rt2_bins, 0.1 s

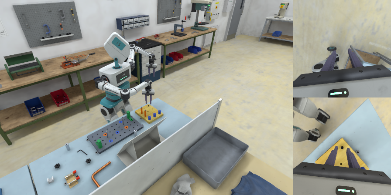R 416 74 72, 1 0 -100, 91 42 1, 37. L 201 470 183, 0 0 -100, 98 17 0, 50. Base. Camera 1253 -1160 1147, -47 68 -56, 83 56 -2

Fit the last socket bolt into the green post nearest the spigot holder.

0 129 128 121 129 129 128 181 128 128 128 128 128 128 155 128 128 128
